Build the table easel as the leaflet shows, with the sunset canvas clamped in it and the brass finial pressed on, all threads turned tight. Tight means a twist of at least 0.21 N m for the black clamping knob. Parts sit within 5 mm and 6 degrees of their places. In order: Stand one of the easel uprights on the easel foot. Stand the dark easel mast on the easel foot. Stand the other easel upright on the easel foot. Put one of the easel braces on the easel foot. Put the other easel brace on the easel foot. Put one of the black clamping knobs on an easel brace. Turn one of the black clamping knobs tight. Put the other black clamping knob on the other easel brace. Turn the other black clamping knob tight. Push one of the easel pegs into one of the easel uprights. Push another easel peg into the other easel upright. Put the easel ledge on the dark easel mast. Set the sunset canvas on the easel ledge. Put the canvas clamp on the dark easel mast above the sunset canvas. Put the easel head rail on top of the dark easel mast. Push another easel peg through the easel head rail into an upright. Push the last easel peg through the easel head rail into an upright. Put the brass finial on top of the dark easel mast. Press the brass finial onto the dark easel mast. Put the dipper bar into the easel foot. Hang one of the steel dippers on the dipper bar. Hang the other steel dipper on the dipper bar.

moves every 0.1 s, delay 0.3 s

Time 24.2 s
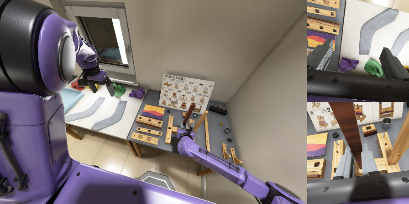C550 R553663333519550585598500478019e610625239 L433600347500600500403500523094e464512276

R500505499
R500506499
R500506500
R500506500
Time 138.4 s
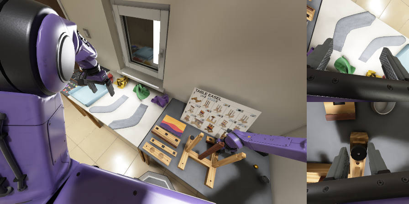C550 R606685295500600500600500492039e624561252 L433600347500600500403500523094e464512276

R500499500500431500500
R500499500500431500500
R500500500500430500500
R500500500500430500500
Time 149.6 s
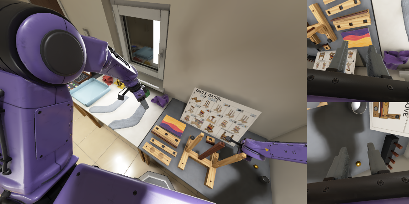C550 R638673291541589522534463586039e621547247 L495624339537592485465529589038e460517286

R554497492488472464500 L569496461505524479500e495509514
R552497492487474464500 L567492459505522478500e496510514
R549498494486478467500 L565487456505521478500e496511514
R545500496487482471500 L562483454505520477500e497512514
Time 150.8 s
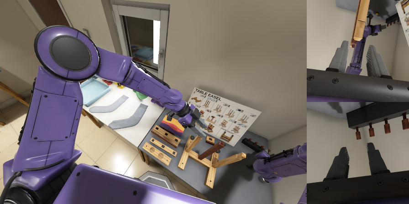C550 R679674288578547543452499588039e618566264 L561611295572554457551501586038e459528300

L501501499
hold
hold
hold
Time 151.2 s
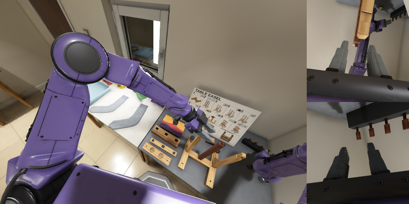C550 R679674288578547543452499588039e618567264 L565613292573553456551500586038e461530301

R509505505499500500489 L507506496
R518511510499500501500 L514511492
R525516515 L520515488
R527517516499500501500 L522516487
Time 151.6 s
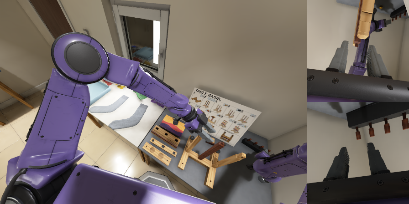C550 R680675288578547542452500588028e618567264 L565613291573553456551500586038e462530301

R524515514499499501500 L519514489
R518511510 L513511491
R509505506 L507505495
R503501503
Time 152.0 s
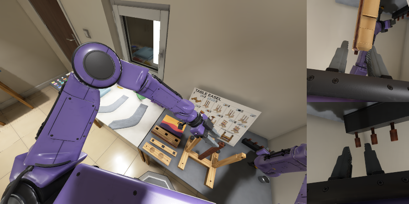C550 R689681294577548542452500588028e619575262 L573619287572553456551500586038e469536302

hold
hold
R500500500500500500472 L500500500500500499462
hold
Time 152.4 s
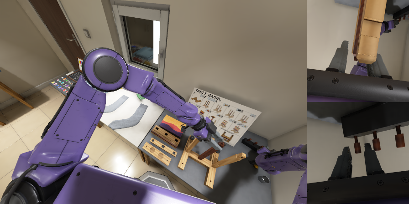C550 R692682296577548542452500587028e620578262 L575620286573553456551500586038e471537302

hold
L499500500
R500498500
R500486500
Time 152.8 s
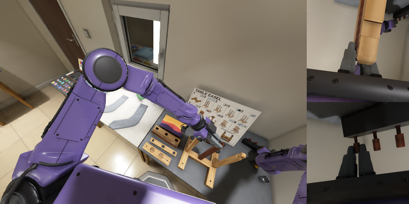C550 R692682296577548542452500587010e620578262 L575620286573553456551500586015e470538303

R499472500499500500500
R496455500497496500500
R491447498493491499500 L499501499
R482455495487480496500 L499504498
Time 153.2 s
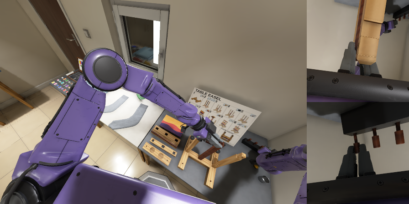C550 R691678296576549542451500587010e620573262 L575620286573552456551500586015e470538303

R472470491481471492500 L498507497e502502500
R464483489479464490500 L497511496500500501500
R459489488479462488500e488478503 L497514495
R453492486481460487500e488483505 L498515496
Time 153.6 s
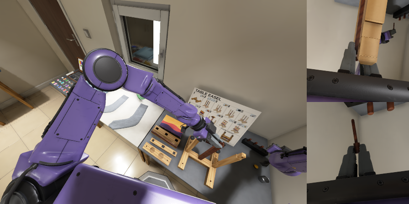C550 R686661294569552551434515574010e618555260 L575621286574552457551499586015e471538304

R446494483482460485500e488487506
R438497478485459484500
R432499475487459483500
R429500474490458482500
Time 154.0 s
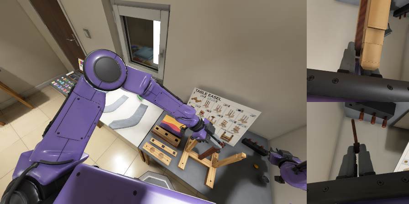C550 R669657289549558566413542528010e613547261 L574621285575550456551499586015e470539304

R427500474493458481500e502502499
R427500473496459480500e509503492
R426500472498459479500e514504486
R426500472501459478500e518506482
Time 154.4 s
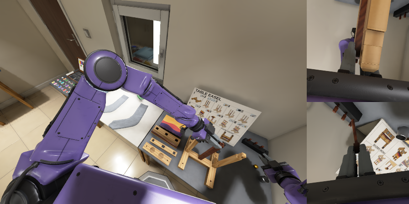C550 R643657279525560576425562477010e611546263 L575621285575550456551499586015e470539305

R427501472503459478500e522509476
R430504474506459478500
R434510475508460478500
R439519476511461478500
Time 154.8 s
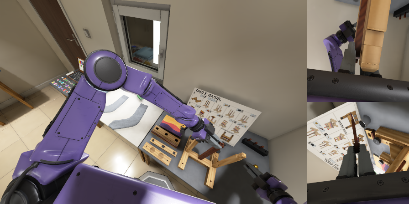C550 R616657269500557582465577447010e617549257 L574621285575550456551499586015e470539305

R446525478513463479500
R456529481513467480500
R465528486512472483500
R479522494510479488500
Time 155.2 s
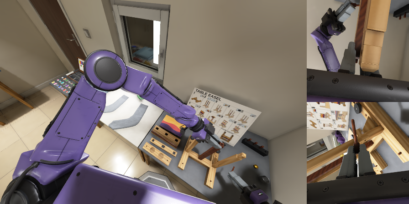C550 R593662260474550583514587452010e628559244 L574621285575550457551499586015e470540305

R490515502507486492500
hold
hold
hold
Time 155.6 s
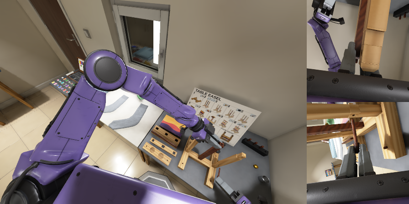C550 R583671258459544580540587473010e632570235 L574622285575551457551499586015e470539305

hold
hold
R501501501
hold
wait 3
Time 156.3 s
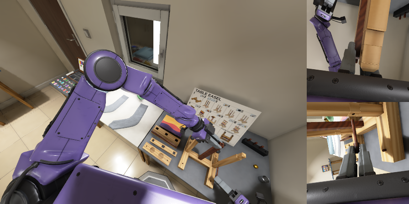C550 R583672258458544579542587474010e632570235 L574622285575551457551499586015e470539305

R501502501501501499500
R502504503501503498500
R503504504501503498500
R503502505
R504501506
R504500507
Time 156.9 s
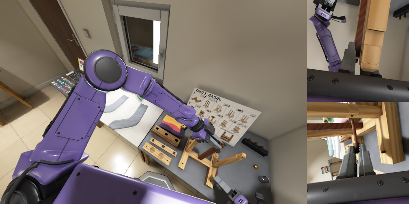C550 R584673259461544581543587474010e632571233 L574622285575551457551499586015e470539305

R504500506
R504500506
R504500507
R505500508
